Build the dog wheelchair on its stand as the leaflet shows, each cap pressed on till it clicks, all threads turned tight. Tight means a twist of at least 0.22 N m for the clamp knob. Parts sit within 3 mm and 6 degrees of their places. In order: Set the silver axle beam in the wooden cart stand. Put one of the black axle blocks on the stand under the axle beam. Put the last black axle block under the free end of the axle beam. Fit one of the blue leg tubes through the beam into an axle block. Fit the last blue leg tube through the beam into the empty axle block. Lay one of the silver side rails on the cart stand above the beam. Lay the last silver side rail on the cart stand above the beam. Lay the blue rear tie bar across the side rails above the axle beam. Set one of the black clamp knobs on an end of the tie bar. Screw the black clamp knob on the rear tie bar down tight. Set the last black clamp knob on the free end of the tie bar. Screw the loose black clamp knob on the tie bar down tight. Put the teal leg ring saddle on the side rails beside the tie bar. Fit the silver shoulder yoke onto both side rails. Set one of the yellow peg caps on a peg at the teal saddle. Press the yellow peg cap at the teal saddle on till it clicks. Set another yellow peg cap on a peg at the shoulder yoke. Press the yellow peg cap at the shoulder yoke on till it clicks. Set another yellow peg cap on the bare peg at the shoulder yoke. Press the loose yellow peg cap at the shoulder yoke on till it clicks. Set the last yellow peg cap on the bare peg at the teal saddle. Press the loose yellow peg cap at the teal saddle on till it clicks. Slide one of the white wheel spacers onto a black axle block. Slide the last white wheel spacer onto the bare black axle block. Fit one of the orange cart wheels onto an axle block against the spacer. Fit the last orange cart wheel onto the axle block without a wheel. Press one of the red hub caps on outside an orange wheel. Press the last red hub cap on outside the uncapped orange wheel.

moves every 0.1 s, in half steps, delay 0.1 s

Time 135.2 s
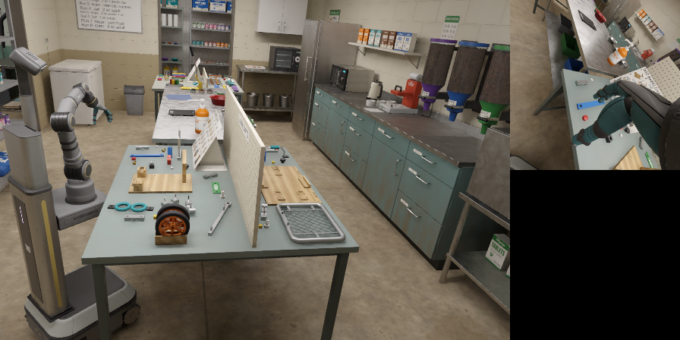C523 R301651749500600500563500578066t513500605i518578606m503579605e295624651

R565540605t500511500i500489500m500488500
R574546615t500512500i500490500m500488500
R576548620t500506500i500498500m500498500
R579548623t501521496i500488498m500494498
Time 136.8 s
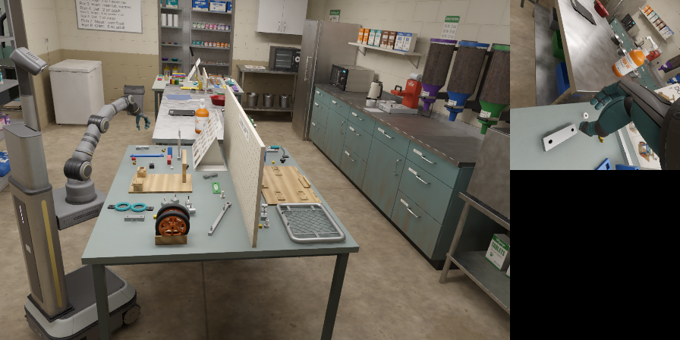C523 R337675809500600500563500577036t513515604i518564605m503564605e308643711

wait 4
R501498497
hold
hold
R502498499
hold
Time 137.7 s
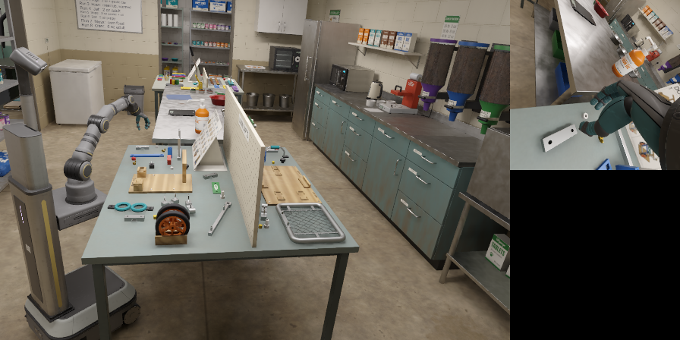C523 R337675809500600500563500578036t513515604i518564605m503564605e308643711

R502498499
hold
B500501499
B497506491
B493514477
B489525461
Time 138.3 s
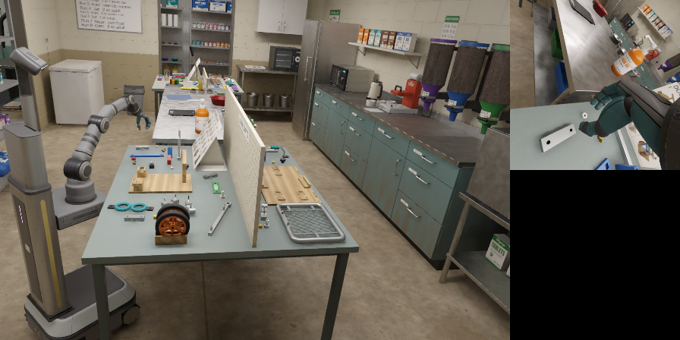C523 R340675808500600500565500576036t513515604i518564605m503564605e307643711

B485534448
B482541437
B481545430
B480548426
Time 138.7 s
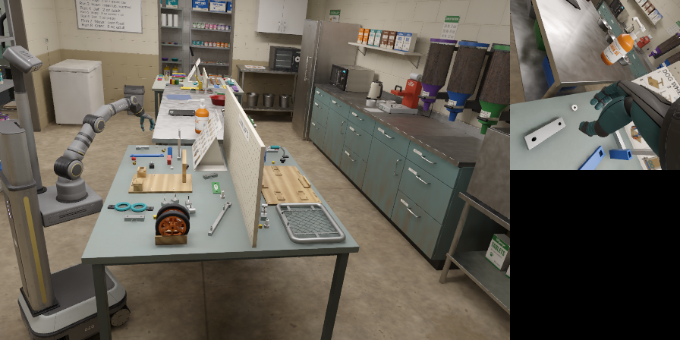C523 R347675803500600500576500565036t513515604i518564605m503564605e303643712

B480548426
B481546429
B483541436
B486534447
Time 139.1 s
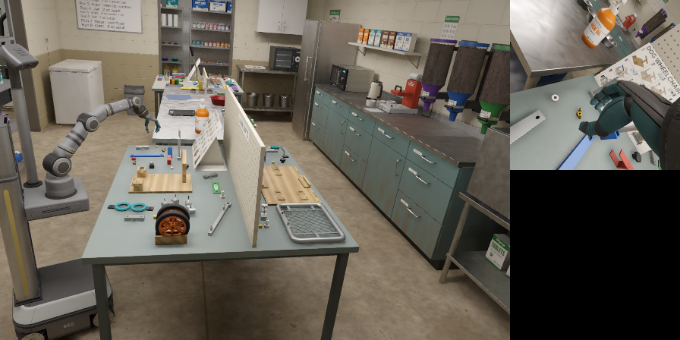C523 R358675794500600500589500546036t513515604i518564605m503564605e293643715

B489525461
B493515476
B498507488
B507509486
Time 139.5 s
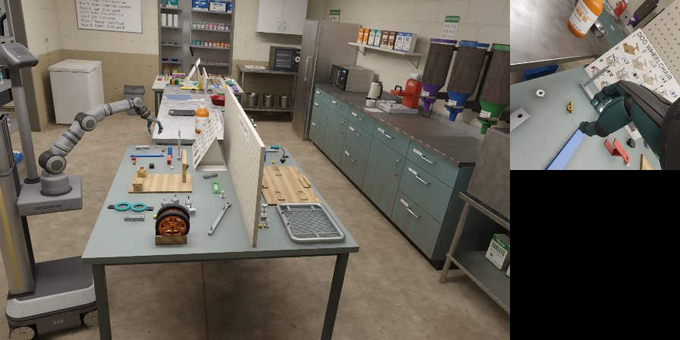C523 R361675789500600500592500539036t513515604i518564605m503564605e290643717

B518520472
B529532455
B536538444
B538540441
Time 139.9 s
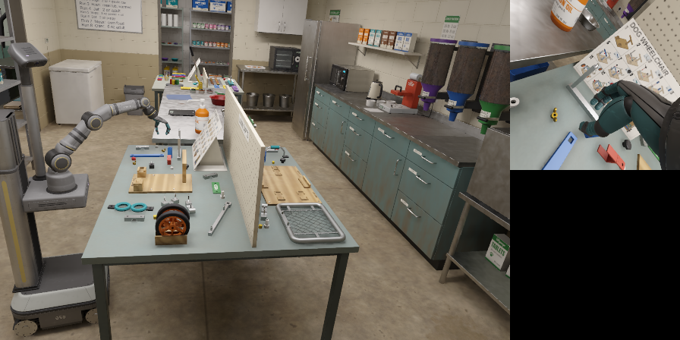C523 R376675790500600500595500530036t513515604i518564605m503564605e296643723

B534537446
B526529457
B516517474
hold
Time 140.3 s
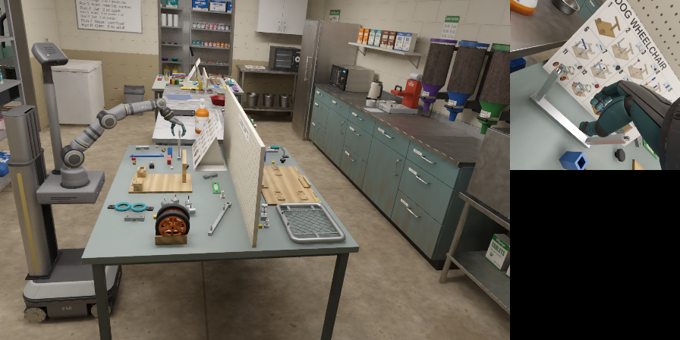C523 R399675788500600500599500515036t513515604i518564605m503564605e312643734

hold
hold
hold
hold
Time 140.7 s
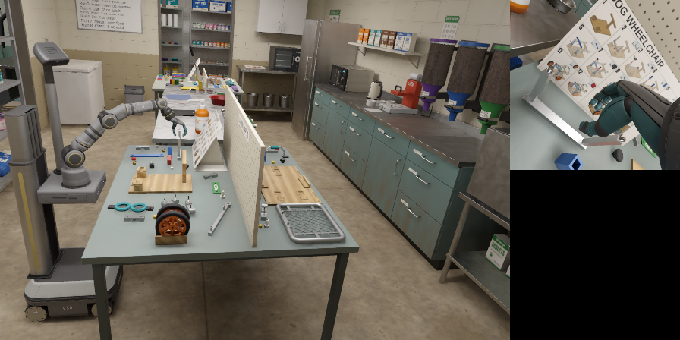C523 R399675787500600500599500515036t513515604i518564605m503564605e312643734

hold
hold
R499516498
R498534501
R498554501
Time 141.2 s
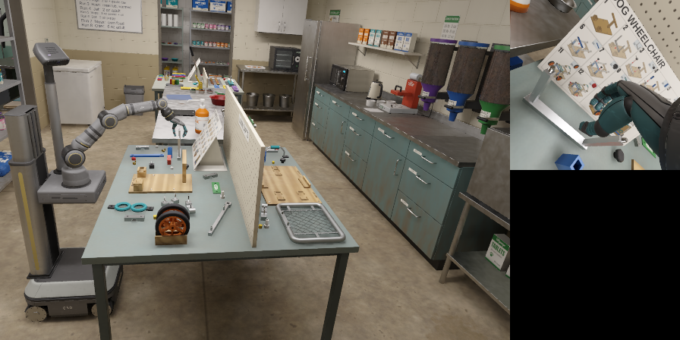C523 R399677787500600500599500515036t513515604i518564605m503564605e312643734

R498562501
R498558501
R499546498
R499530498
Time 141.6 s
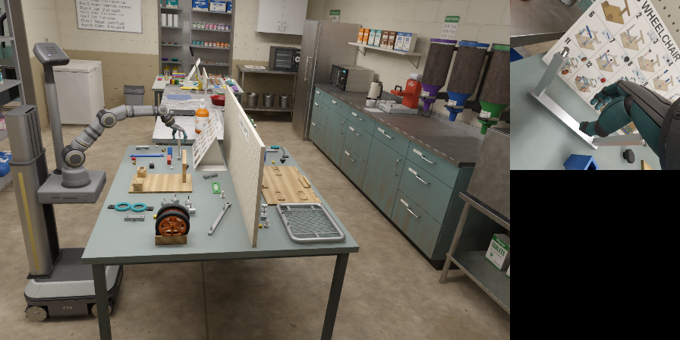C523 R399686788500600500599500515036t513515604i518564605m503564605e311642733

hold
hold
hold
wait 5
R503516501
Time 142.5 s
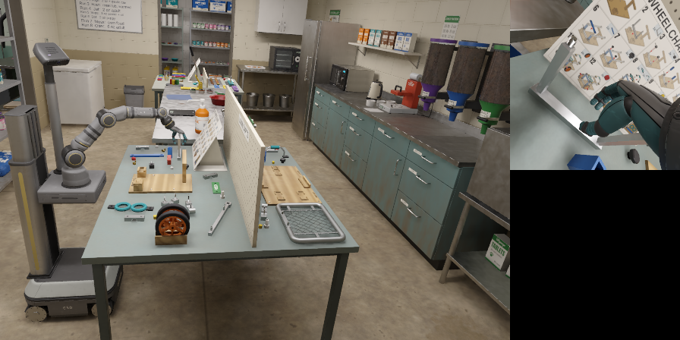C523 R399688788500600500599500515036t513515604i518564605m503564605e310641733

R502536504
R502552504
R502556504
R501554502
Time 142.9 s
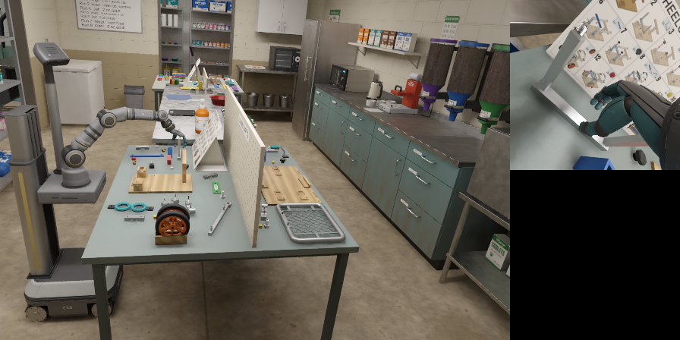C523 R399695789500600500599500515036t513515604i518564605m503564605e311642734

R501550502
R500546500
R499538498
R499526498
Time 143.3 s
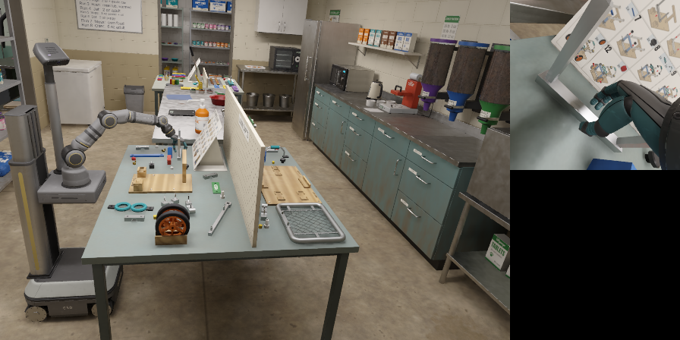C523 R399703789500600500599500515036t513515604i518564605m503564605e312643735

hold
hold
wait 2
Rt500505500i500496500m500495500
hold
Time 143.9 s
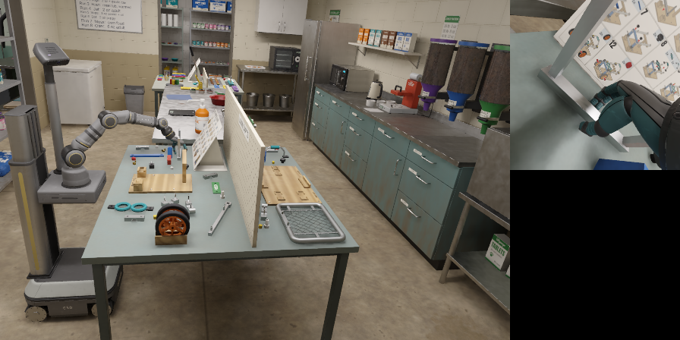C523 R399705789500600500599500515036t513515604i518564605m503564605e312643735

Ri500496500m500495500
Rt500504500i500496500m500495500
Rm500495500
Rt500504500i500496500m500495500
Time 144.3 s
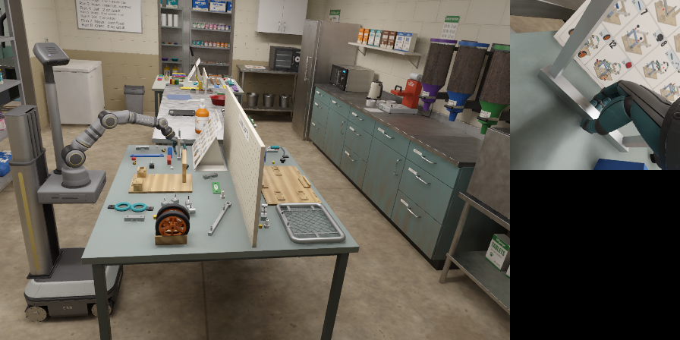C523 R399705789500600500599500515024t513521604i518558605m504557605e312643735

Rt500504500i500497500m500495500
Rt500504500i500496500m500495500
Rt500499500i500496500m500500499
Ri500496500m500500499
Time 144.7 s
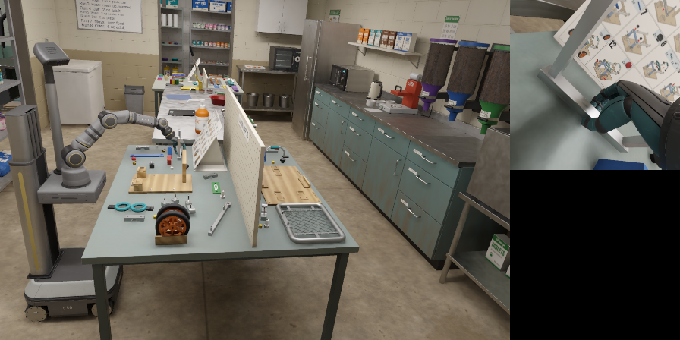C523 R399705789500600500599500515018t513523605i518554605m503553606e312643735

Rt500502499i500501500m500498499
Rt500509498i500498499m500495499
Rt501514496i500495498m500494498
R501500497t501516496i500492498m500493498
hold
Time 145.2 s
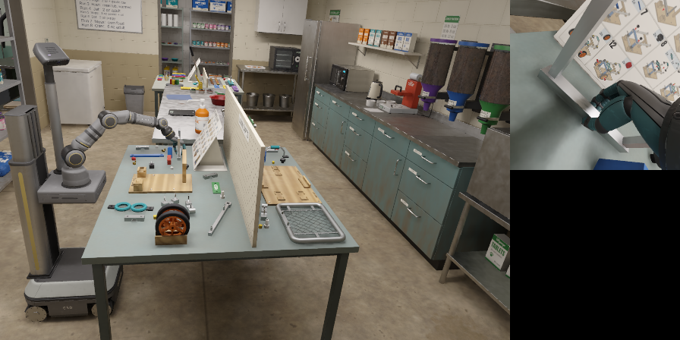C523 R399705789500600500599500515016t513524604i518553605m503553605e312643735

hold
hold
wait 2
R500476500
R500452500
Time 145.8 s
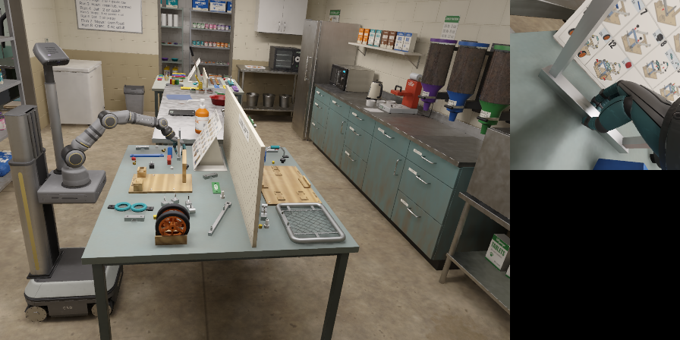C523 R399705789500600500599500515015t513525604i518553605m503553606e312643735

R500420500
R500402494
R493390473
R485392443
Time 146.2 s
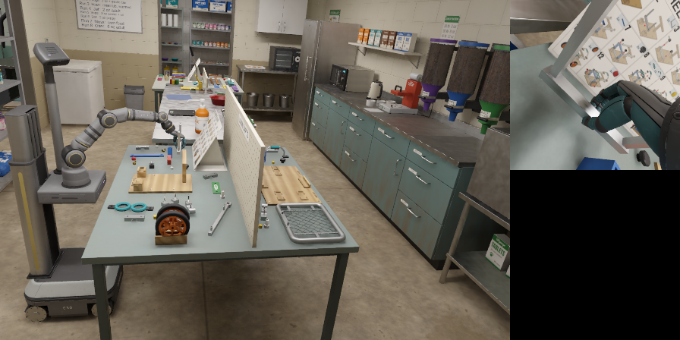C523 R399691788500600500599500515015t513525604i518553605m503553606e310642734

R476418406
R468454377
R465482359
R462494351i499492497m501492497
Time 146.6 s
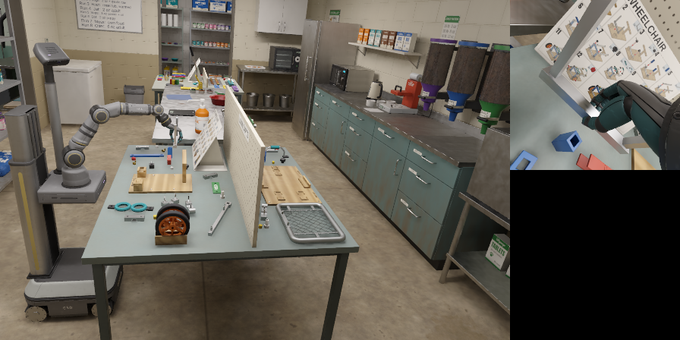C523 R395681774500600500599500515015t513525604i518553605m503553606e305634726

R461496349
R462498351
R462498351
R462498351
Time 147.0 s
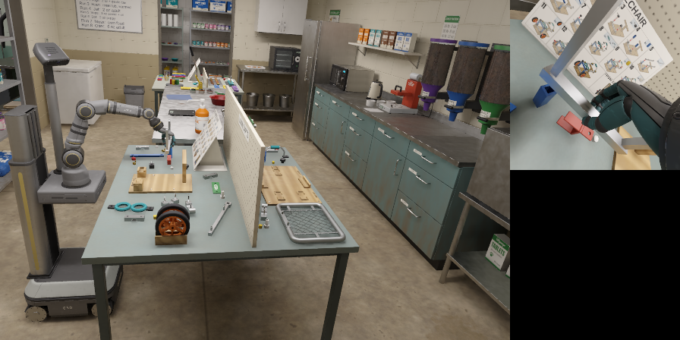C523 R389681750500600500599500515015t513525605i518553605m504552606e292626715

R460498352
R462498351
R463498353
R463498353
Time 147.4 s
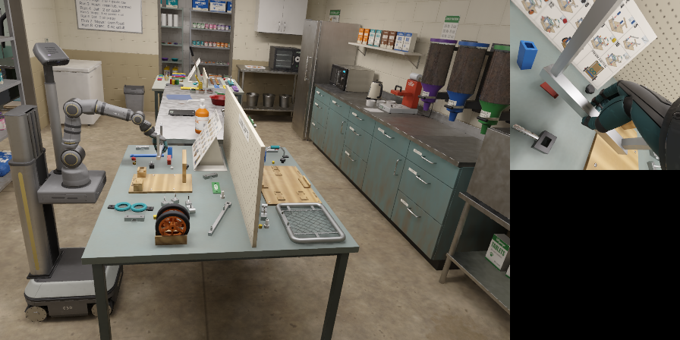C523 R382681722500600500599500515015t513525605i518553605m504552606e279623708

R463498353
R462498351498498501500
R462498351
R463498353
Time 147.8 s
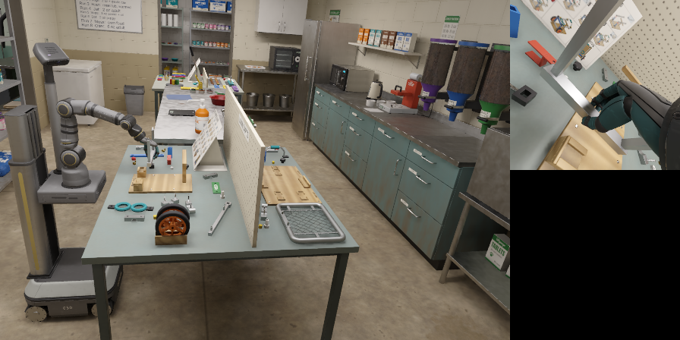C523 R376681698500600500599500516015t513525605i518553605m504552606e274623705

R463504359
R467512369
R475526402500500500500
R485534437
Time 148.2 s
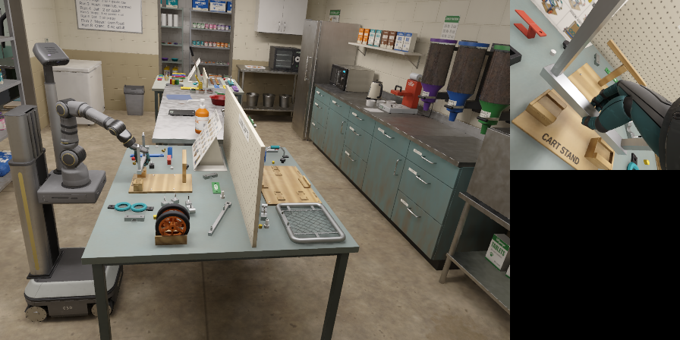C523 R370683676500600500599500516015t513525605i518553605m504552606e276623703

R493530473
hold
hold
hold
